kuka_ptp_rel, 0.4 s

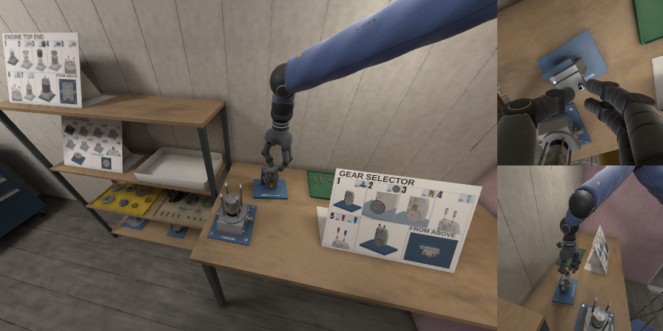R joints 127 9 -125 102 -54 30 -68, 727 63 1003, 0 0 -100, -35 -94 0, 14, tips 0 -19 176, 15 17 178, -15 17 178. Torso joints 624. Base. Camera 140 21 1452, 76 21 -62, 27 -96 0

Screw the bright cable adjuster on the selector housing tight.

PTP_REL {A1 3.55, A2 -2.29, A3 -5.82, A4 0.83, A5 7.38, A6 1.96, A7 -40.63}
GRIP(13.7)
SET_torso({t1 1.1})
